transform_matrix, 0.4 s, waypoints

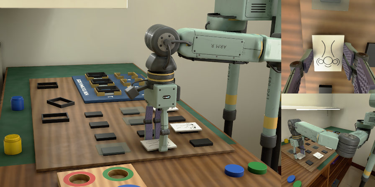R 591 381 832, 0 0 -100, 5 -100 0, 55. Base. Camera 899 1250 1209, -28 -92 -27, -96 28 2
matrix: 0.999 0.045 0.000 0.591 0.045 -0.999 0.001 0.381 0.000 -0.001 -1.000 0.832; gripper: 0.055
base: 0.000 0.000 0.000

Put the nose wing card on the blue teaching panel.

matrix: 0.999 0.045 -0.003 0.589 0.045 -0.999 0.009 0.372 -0.002 -0.009 -1.000 0.857; gripper: 0.049
